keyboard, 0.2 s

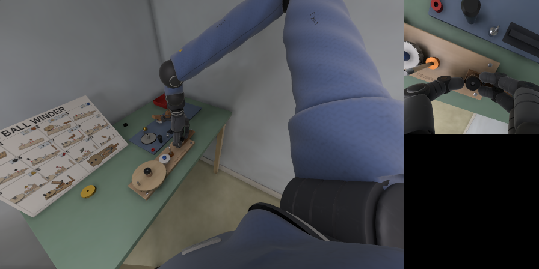R -110 538 494, 0 100 -1, 21 1 98, 28, tips 0 -26 158, 15 24 160, -15 24 160. Base. Camera 577, 0 70 71, 100 0 0

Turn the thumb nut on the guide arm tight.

> f1 q15 x1
